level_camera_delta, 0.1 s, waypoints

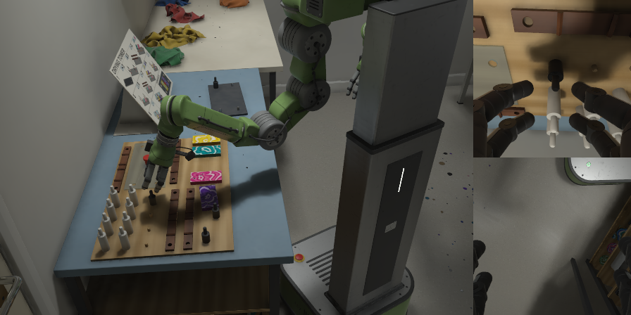R 496 864 1645, 0 100 0, -88 0 -47, 126, tips 18 -74 147, 18 74 147, -18 74 147, -18 -74 147. L -284 796 1002, -41 91 -2, 6 1 -100, 37, tips 18 26 146, 18 -26 146, -18 -26 146, -18 26 147. Base. Camera 887, -3 58 81, 100 5 0

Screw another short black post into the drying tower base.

R500500500 L501501496499501500499t500500500i500500500m500500500r500500500 B500500500
